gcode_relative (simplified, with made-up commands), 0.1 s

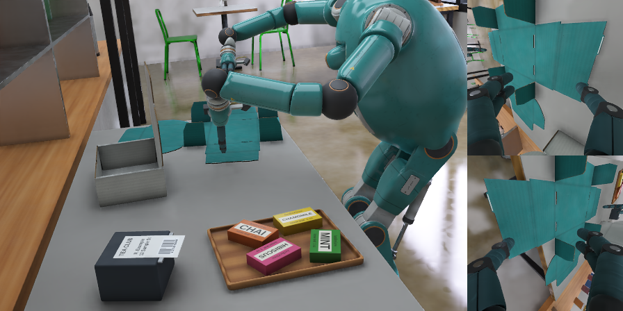R 522 -230 84, 3 68 -74, 1 74 68, 100, tips 0 -59 146, 12 58 147, -12 58 147. L 529 253 85, 1 -67 -74, 0 74 -67, 100, tips 0 59 146, 12 -58 147, -12 -58 147. Base. Camera 443 1693 550, 4 -93 -35, -100 -1 -8

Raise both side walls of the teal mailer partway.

T1 G91 G1 X-4.6 Y-3.4 Z-1.4 A0.0 B0.0 C0.0 S100.5
T2 G91 G1 X-4.6 Y3.5 Z-1.4 A0.0 B0.0 C0.0 S100.5
